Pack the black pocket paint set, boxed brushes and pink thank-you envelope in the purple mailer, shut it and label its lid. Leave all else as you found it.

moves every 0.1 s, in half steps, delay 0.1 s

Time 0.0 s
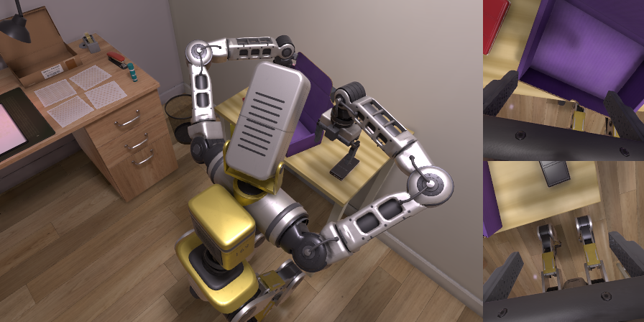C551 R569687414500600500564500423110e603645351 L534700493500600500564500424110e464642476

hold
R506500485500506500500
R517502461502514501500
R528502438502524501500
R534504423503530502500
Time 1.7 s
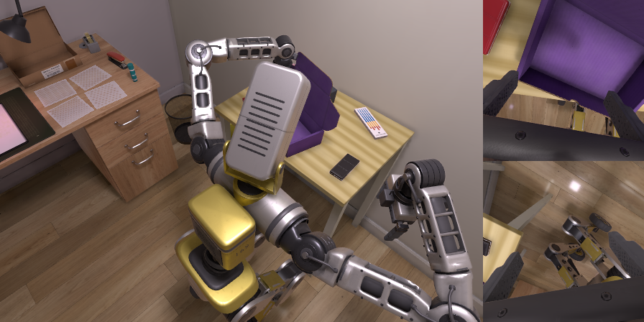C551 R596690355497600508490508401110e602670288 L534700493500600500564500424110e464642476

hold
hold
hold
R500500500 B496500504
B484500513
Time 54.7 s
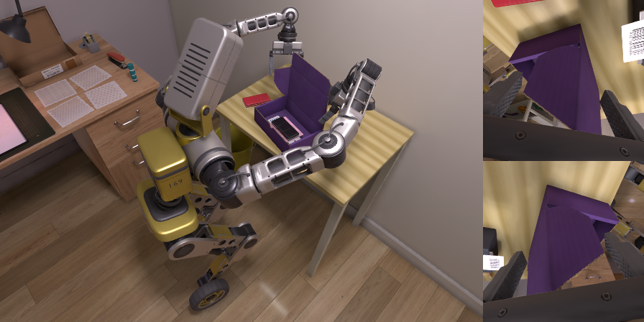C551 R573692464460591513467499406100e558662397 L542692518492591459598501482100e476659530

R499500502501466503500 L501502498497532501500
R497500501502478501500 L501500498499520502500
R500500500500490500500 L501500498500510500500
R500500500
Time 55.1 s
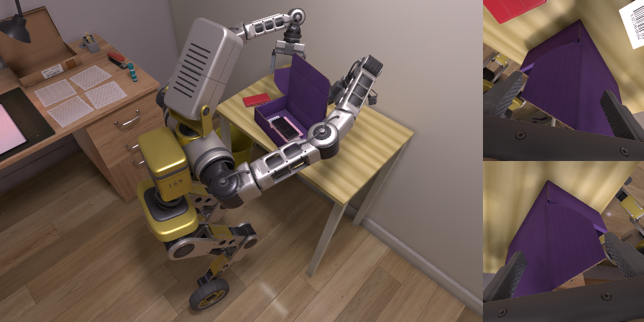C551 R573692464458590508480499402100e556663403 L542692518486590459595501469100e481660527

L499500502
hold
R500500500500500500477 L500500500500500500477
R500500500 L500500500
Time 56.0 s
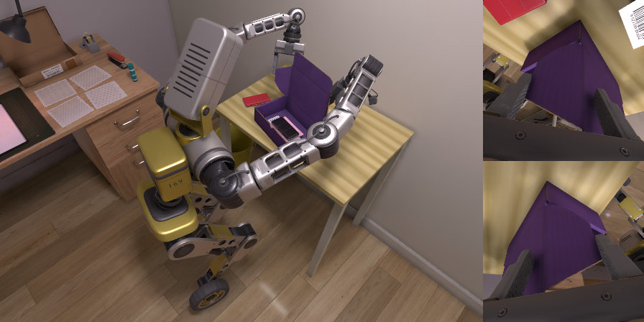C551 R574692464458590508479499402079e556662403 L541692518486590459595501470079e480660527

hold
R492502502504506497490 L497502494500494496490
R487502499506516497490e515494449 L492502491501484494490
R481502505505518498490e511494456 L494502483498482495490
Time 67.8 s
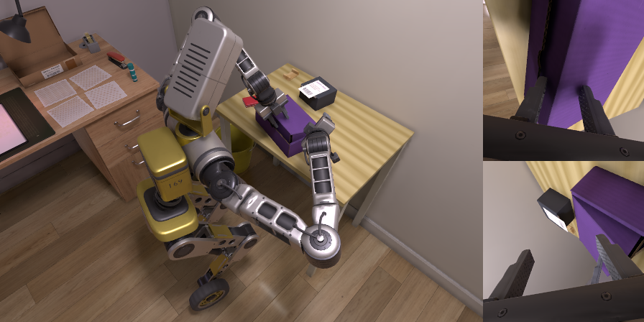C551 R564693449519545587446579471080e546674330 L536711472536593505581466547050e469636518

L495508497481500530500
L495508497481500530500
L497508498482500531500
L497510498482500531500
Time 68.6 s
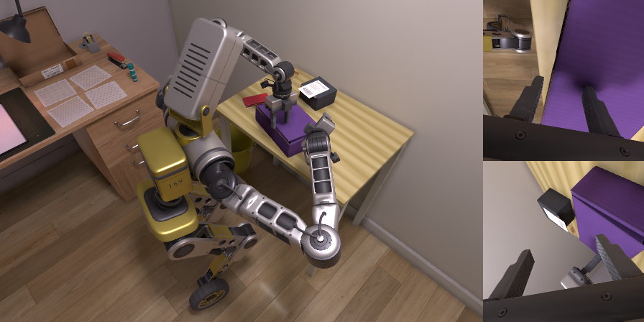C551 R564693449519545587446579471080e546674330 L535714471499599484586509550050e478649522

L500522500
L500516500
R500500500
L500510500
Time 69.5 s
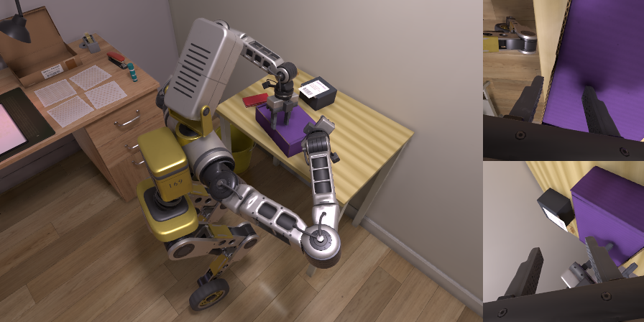C551 R564693450519545587446579471055e546674330 L535712471497598482586512550050e478649522

R496506553489512496500 L468450544496500495500e442484534
R492506578485516494500e547444596 L454468566495500493500e423498551
R492506592484518491500e546438622 L444484579495500493500e411512560
R491506598484520491500e537442638 L439492583495500493500e405522559
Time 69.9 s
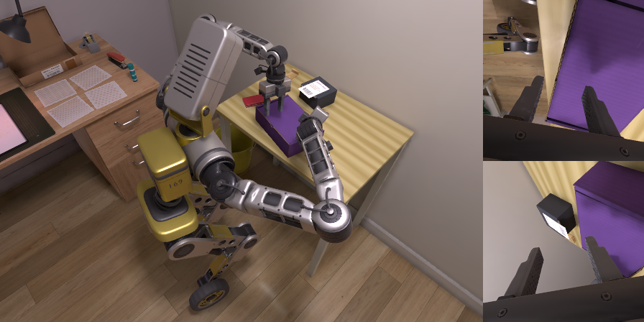C551 R563694465530553579446578469055e555664350 L525705484502598479586509550050e462648532

R491506598484522491500e523450646 L439494583495500493500e402528552
R491506598485522489500e506456648 L440494581495500493500e402534543
R489508597485520489500e490462648 L440492581496500491500e401540536
R489508597485520489500 L440492581496500491500e404546528
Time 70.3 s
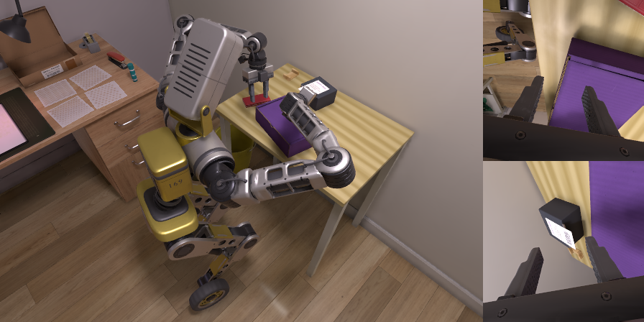C551 R561695486546558567447579468055e557654381 L512703501509596475587505550050e440655542

R489506597486522488500 L442492582495498493500e409548520
R489504597486522488500 L443494580495498493500e415548512
R492504596487520486500 L446494575495500493500
R495514591489518487500 L457494561497500494500
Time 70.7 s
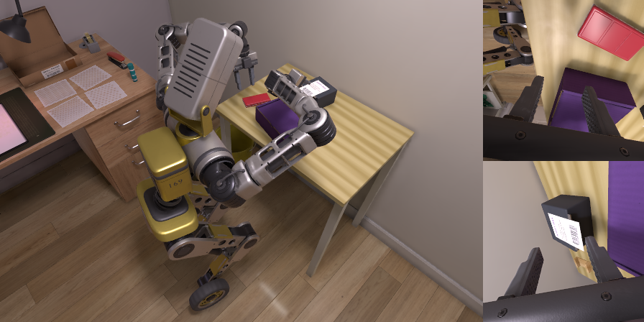C551 R559696507562559552449580469055e547651411 L500702519515595471586501550050e422666545

R500524581491516488500 L469496542497500496500
R511536557495510493500 L484498521
R520548534497504496500
R526548519
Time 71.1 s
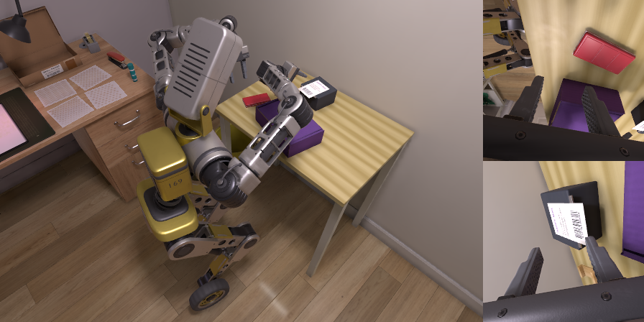C551 R561705521569557543451582469055e538658427 L495701524517594470586500550050e417670545

R521540512
R512524507
hold
L500500500
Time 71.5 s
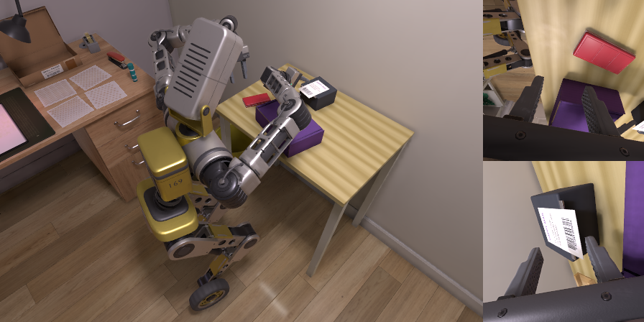C551 R563709522569557544452582469055e538662429 L495701524517594470586500550050e417670545

hold
R503500499
R511508504
R520516509500502500500
R521520512
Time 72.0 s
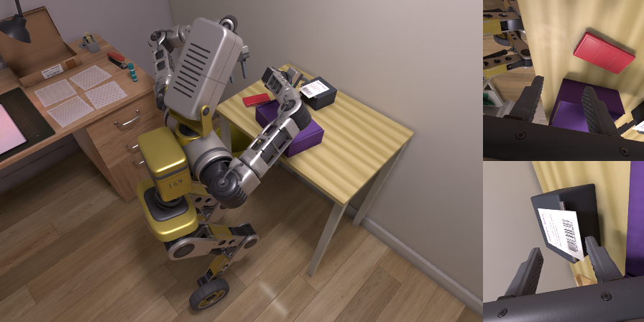C551 R566711523570557543451582469055e538664430 L495701524517594470586500550050e417670545

R517516510
R510508506
hold
hold
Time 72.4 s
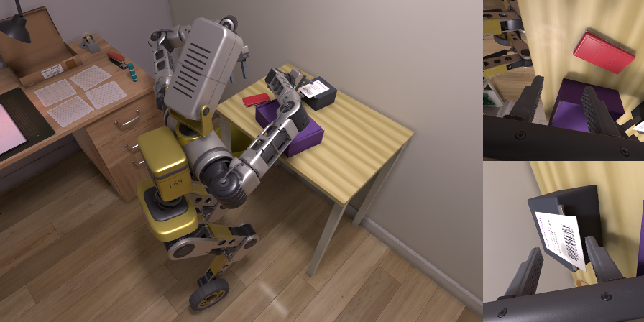C551 R568713525570557543451582470055e538666431 L495701524517594470586500550050e417670545

hold
R500500500500500500460 L500500500500500500478
R500500500500500500460
R500500500500500500460
R500500500500500500485
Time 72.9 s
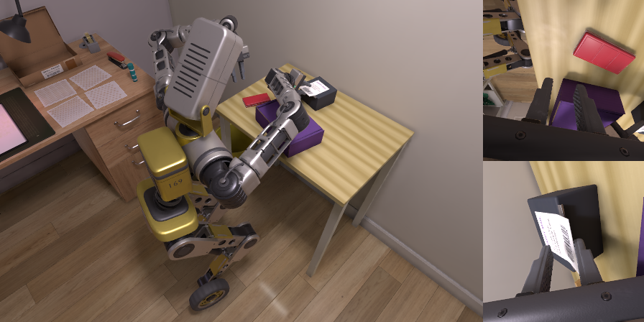C551 R568713525570557543451582470002e538666431 L495701524517594470586500550028e417670545

hold
hold
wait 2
R505480503
R510460506
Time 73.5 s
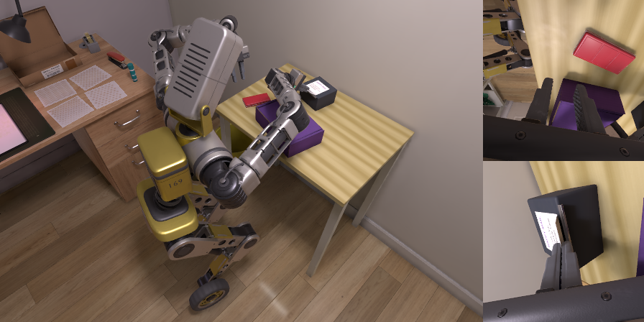C551 R568712525569558543451582469000e538666431 L495701524517594470586500550028e417670545

R517446510
R518442513
R514430508500498500500
R506428501499492502500 L503500499
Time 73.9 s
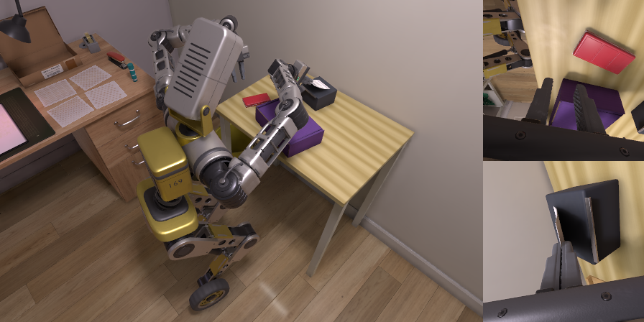C551 R571701527570557543451582469000e536662431 L495701524517594470586500550028e417670545

R494448485498474503500 L523502492
R483474470495456504500 L547506483498500499500
R479496463495448504500 L567508476
R475508463498446503500 L579510474
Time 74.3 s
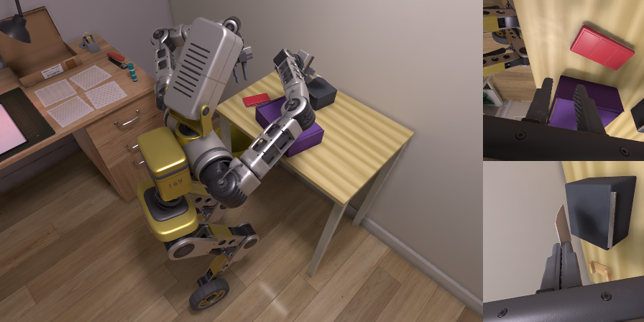C551 R569691522554561559460580455000e546657418 L504702521517594469587501550028e425666545

R473512462500444500500 L586510470499500497500e577462493
R474510460501444498500 L587510469497500496500
R472506461503444499500 L584510469
R471500463503446499500 L578510473
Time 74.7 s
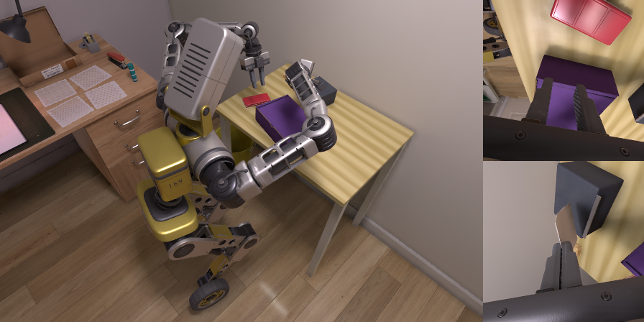C551 R564693514529560574479580444000e557661400 L520704516518593468587500550028e442660543

R470494460500446500500 L563506478498500499500
R467490456497446501500 L543504485
R463492447496444500500 L522504494
R459492433496444500500
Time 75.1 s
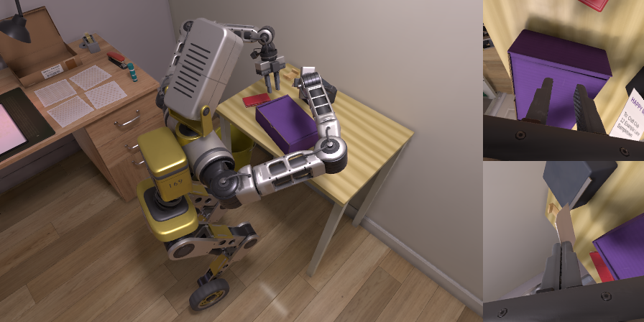C551 R557691505498560580502580440000e562668388 L532706511518593468587501550028e452659541

R456494423496446500500 L500500500
R458496419496448500500
R466500430497458501500
R474500449500468500500
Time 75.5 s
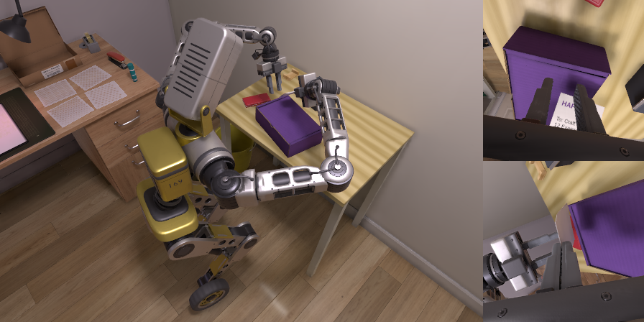C551 R548690487466562571527579445000e564676379 L533706511518593468587500550028e452659541

R485500473500482500500
R496502491
hold
hold
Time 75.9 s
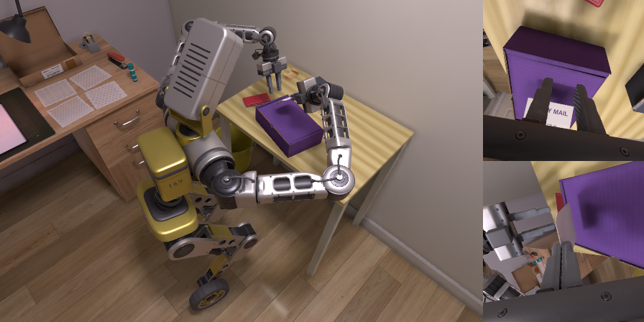C551 R546690484460561568531579447000e564678377 L533706511518593468587500550028e452659541

hold
hold
hold
L498498499
hold
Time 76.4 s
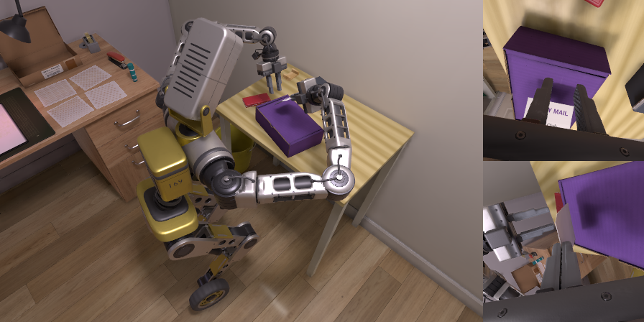C551 R546690484460562568531579447000e564678377 L533706511518593468587500550028e451659541

hold
hold
R501518498
R500538496e501512487
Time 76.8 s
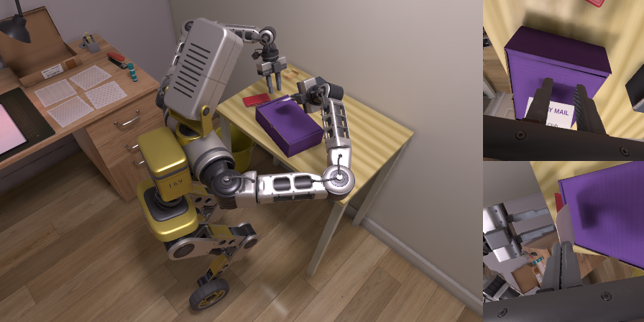C551 R546693483461562568531579447000e564678377 L532706511518593468587500550028e451659541

R504546489
R508542486 L502500497
R511542481 L511504476
R512540479 L518510455
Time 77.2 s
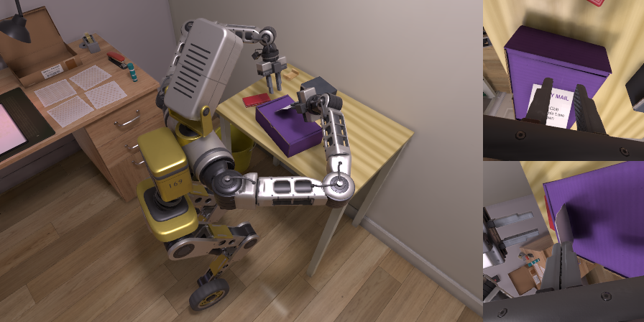C551 R547701481461562568531579447000e564683373 L533706509518593468587500550028e453659541

R513540477 L524514440e534486485
R511540481 L527516435e539484480
R509540484 L527518435
R506538490 L524522442
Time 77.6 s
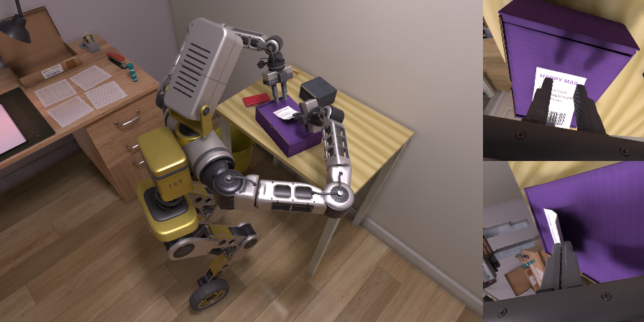C551 R550710476461561568531579447000e564687368 L539709496518593468587500550028e461656537

R503524495 L515528460
L509532480
L503528495
L500518500
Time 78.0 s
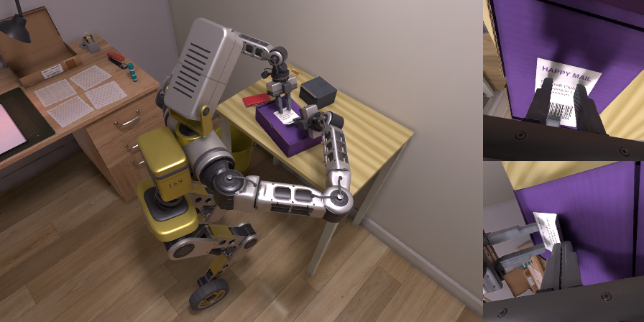C551 R550713476461561568531579447000e564689367 L542716490518593468587500550028e465658536

L500508500
L500508500500500500500
hold
hold
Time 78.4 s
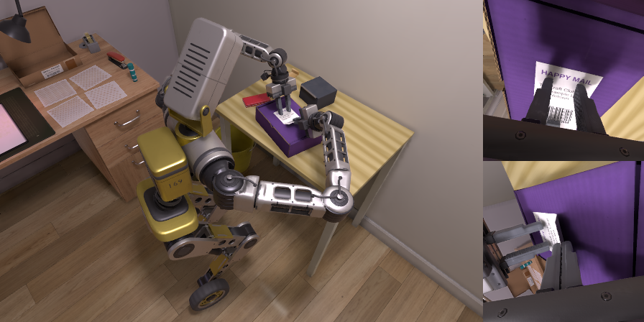C551 R550713476461562568531579447000e564689367 L542716490519593468587500550028e465658536

R500500500499500502513
hold
hold
R501500498500500500500
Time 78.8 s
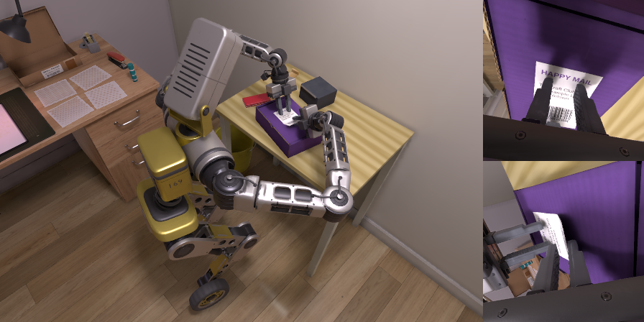C551 R550713476460561568531579447013e564689367 L542716490519593468587500550028e465658536

R502498497
R508488486
R517476473
R521472466
R519470462496502503500
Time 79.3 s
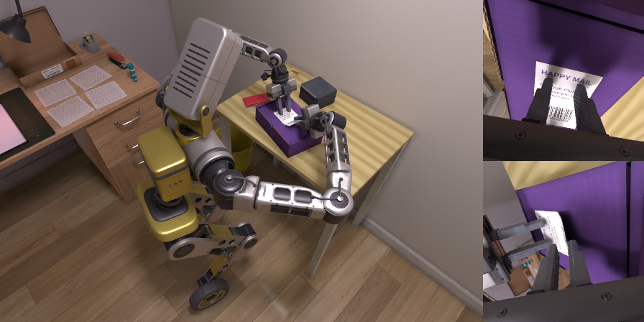C551 R553709471461561568531579447013e563688363 L542716490519593468587500550028e465658536

R515470444489510508500
R513468425482518515500 L500504500
R512470410475526520500e477468432 L505492491
R508472404470532524500 L512480479
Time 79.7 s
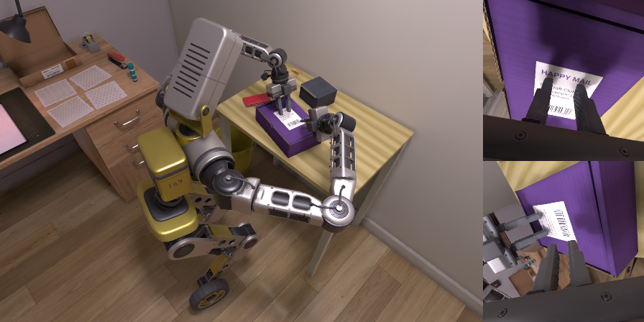C551 R556703458462565566519575437013e560683352 L542716490519593468586500550028e466657536

R506472400469534526500 L520484465
R507472398470534524500 L524498458
R506474400469536522500 L518514469
R505476406470534520500 L507520488
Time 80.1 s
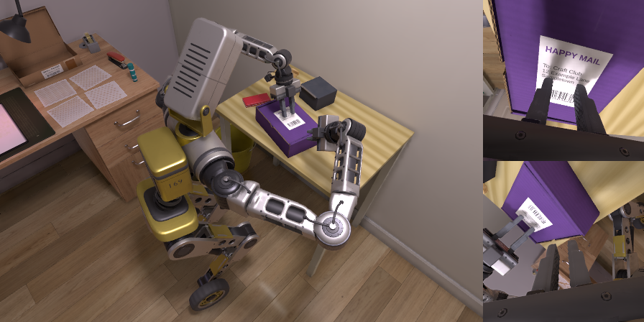C551 R557696436466573560488559420013e553679337 L546714483518593468587500550028e472656532

R503480426477528517500 L501516498
R504486447484520512500 L501504498
R504492472492510507500 L505492491
L512480479e513484482
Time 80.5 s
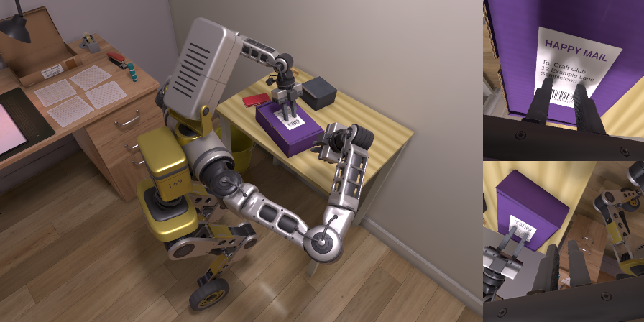C551 R558692422469578554466544417013e548678331 L547715481519593468587500550028e472657531

R500500500 L521484466
L524498458
L517514470
L507522488
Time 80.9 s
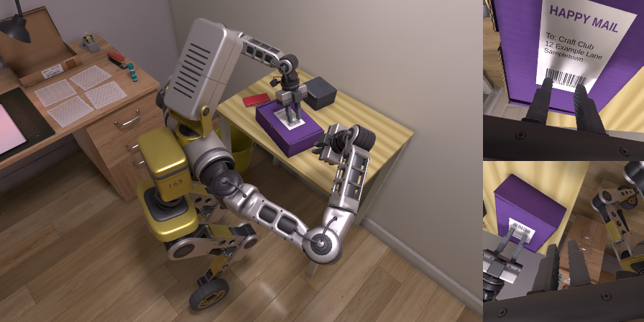C551 R558692421469578554466544417013e548678332 L551714474518593468587500550028e478655526

L501516498
L500504500
L500492500
L500482500
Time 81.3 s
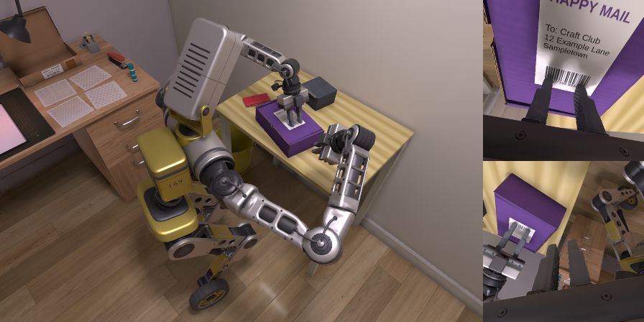C551 R558692422469578554466544417013e548678332 L551715474519593468587500550028e478655526

L500482500
hold
hold
hold
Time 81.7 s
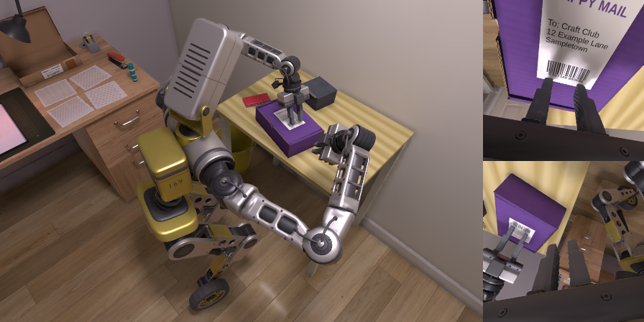C551 R558692422469578554466544417013e548678332 L551713474519593468587500550028e478655526

R500500500500500500540 L499478502500500500540
R500500500500500500540 L495454504500500500540
R500500500500500500540 L484438512500500500540
R500500500500500500527 L469438522
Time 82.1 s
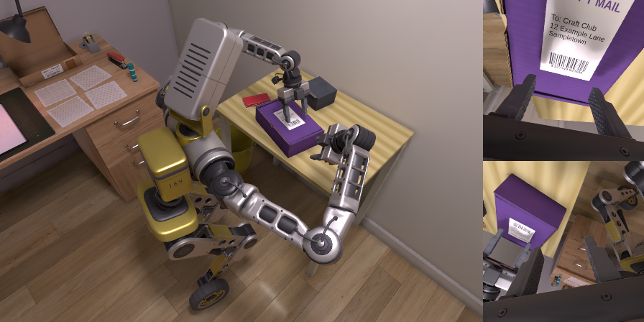C551 R558692422469578554466544417079e548678332 L549703476519593468587500550080e475652526

L454442533e447476521
L442450541e436480528
L440456544e436488528
L445460540
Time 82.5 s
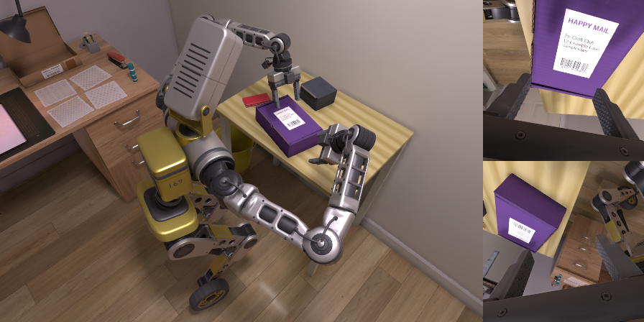C551 R558692422469578554466544417080e548678332 L537692484519593467587500550080e463648532

L457468531
L469476522
L486488513
hold
